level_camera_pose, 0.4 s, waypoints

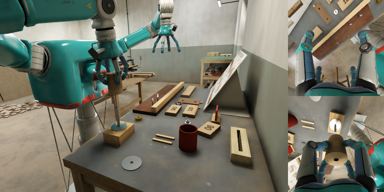R -106 100 524, 4 98 17, -51 -13 85, 44, tips 0 -28 123, 29 0 123, 0 29 123, -28 0 123. L 122 28 914, 0 100 1, -39 1 -92, 126, tips 0 73 123, 73 0 123, 0 -73 123, -73 0 123. Base. Camera 319, -2 30 95, 100 5 0
R474525381504598517449487585044t500500500i500500500m500500500r500500500 L530507478500600501461501408126t500500500i500500500m500500500r500500500 B500500500

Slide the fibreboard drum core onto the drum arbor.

R473542379504599516449488585029t500511496i484500494m500484494r517500494
